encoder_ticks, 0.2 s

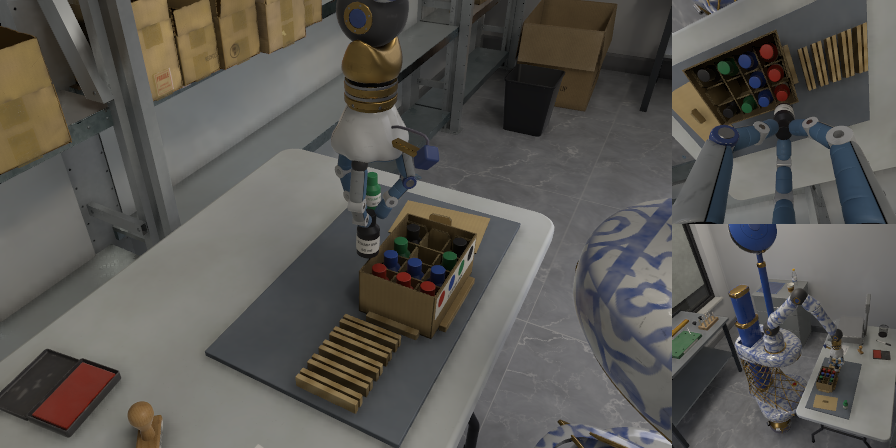R joints -14 35 1 111 -1 33 -37, 480 111 727, 1 1 -100, 60 80 1, 15, tips 0 -16 145, 13 8 144, -13 7 145. Torso joints 411. Base. Camera 90 579 1147, 56 -59 -59, -73 -68 -3
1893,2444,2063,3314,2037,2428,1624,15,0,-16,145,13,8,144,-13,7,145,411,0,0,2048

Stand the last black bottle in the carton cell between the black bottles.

1948,2418,2053,3367,2041,2407,1598,0,0,-9,142,4,3,140,-3,2,140,411,0,0,2048
